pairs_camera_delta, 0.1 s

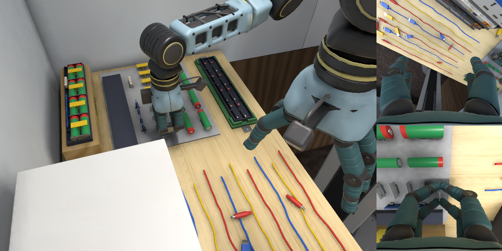R -49 3 705, -1 69 73, 29 70 -65, 0, tips 19 -4 131, 19 8 131, -19 6 130, -19 -6 130. L 144 44 363, 0 69 73, -73 -49 47, 112, tips 19 66 131, 19 -66 131, -19 -66 131, -19 66 131. Base. Camera 561, 0 -69 -73

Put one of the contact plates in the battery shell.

R: position x=+44 y=-16 z=+2 rotation rx=-0.5 ry=-0.9 rz=+0.8 thumb thumb_x=+0 thumb_y=+12 thumb_z=-6 index index_x=+0 index_y=-18 index_z=-10 middle middle_x=+0 middle_y=-17 middle_z=-9 ring ring_x=+0 ring_y=+16 ring_z=-9 | L: position x=+0 y=+0 z=+0 | base forward=+0 left=+0 turn_left=+0.0
